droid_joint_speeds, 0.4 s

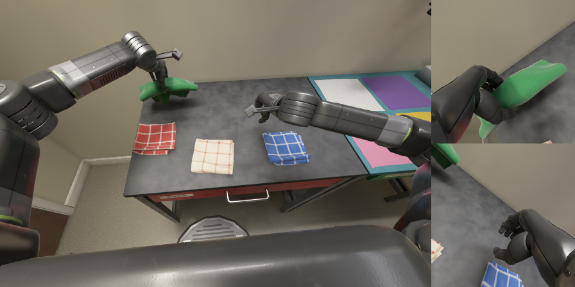R joints 65 58 -75 128 28 -75 73, 467 -203 972, 21 0 -98, 98 0 21, 31, tips 15 24 124, 21 70 125, 4 70 125, -13 70 122, -27 72 109. L joints 86 27 -88 70 57 -61 51, 664 152 979, 2 0 -100, -100 -2 -2, 46, tips 17 -12 125, 20 -74 126, 4 -72 126, -12 -70 122, -28 -65 110. Torso joints 331. Base. Head -5 56. Camera 73 -7 1410, 54 -5 -84, -9 -100 0

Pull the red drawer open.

[0.00, 0.00, 0.00, 0.00, 0.00, 0.00, 0.00, 0.67, 0.000, 0.000, 0.000, 0.000, 0.000, 0.000, 0.000, 0.000, 0.000, 0.000, 0.000, 0.000, 0.000, 0.000, 0.000, 0.06, 0.15, 0.03, 0.34, -0.02, -0.16, 0.13, 0.68, 0.000, 0.000, 0.000, 0.000, 0.000, 0.000, 0.000, 0.000, 0.000, 0.000, 0.000, 0.000, 0.000, 0.000, 0.000, 0.000, 0.000, 0.000, 0.000, 0.00, 0.00]
